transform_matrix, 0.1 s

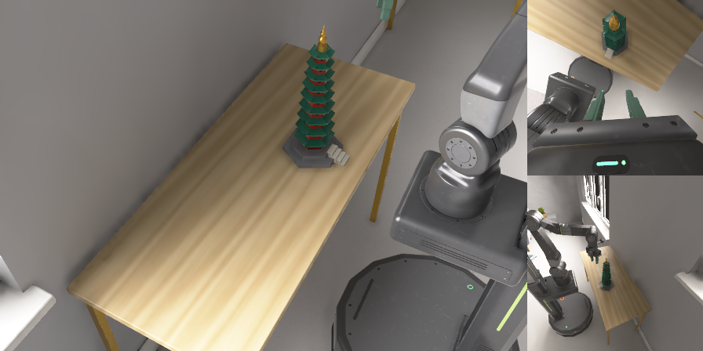R 351 -174 1156, 0 0 -100, 50 -86 0, 38. Base. Camera 59 966 1852, 31 -60 -74, -89 -47 0
matrix: 0.865 0.502 0.003 0.351 0.502 -0.865 0.001 -0.174 0.003 0.000 -1.000 1.156; gripper: 0.038
base: 0.000 0.000 0.000

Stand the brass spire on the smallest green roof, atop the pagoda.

done
